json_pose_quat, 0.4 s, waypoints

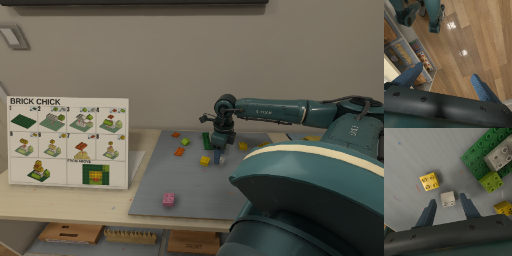R 295 -464 45, 0 0 -100, 24 -97 0, 54. L 282 306 276, 0 0 -100, 0 100 0, 110. Base. Head -49 32. Camera 88 -67 444, 56 -64 -53, -75 -66 0
{"right": {"position": [0.295, -0.464, 0.045], "rotation": [0.002, -0.992, -0.123, 0.002], "gripper": 0.054}, "left": {"position": [0.282, 0.306, 0.276], "rotation": [0.000, 0.000, 1.000, 0.000], "gripper": 0.110}, "base": [0.000, 0.000, 0.000], "head": [-0.851, 0.562]}

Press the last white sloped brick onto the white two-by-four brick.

{"right": {"position": [0.290, -0.465, 0.034], "rotation": [0.002, -0.993, -0.118, 0.002], "gripper": 0.014}}
